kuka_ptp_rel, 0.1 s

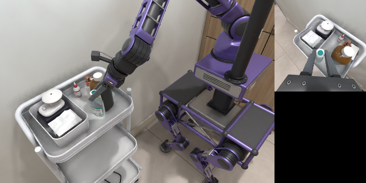R joints -51 46 50 92 92 -57 99, 198 641 930, 51 43 -74, 64 -77 -1, 29. Torso joints 46. Camera -287 850 1404, 55 -47 -69, -68 -73 -5

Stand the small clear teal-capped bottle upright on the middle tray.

PTP_REL {A1 -0.23, A2 -0.17, A3 0.04, A4 0.34, A5 0.00, A6 -0.18, A7 0.43}
GRIP(0.3)
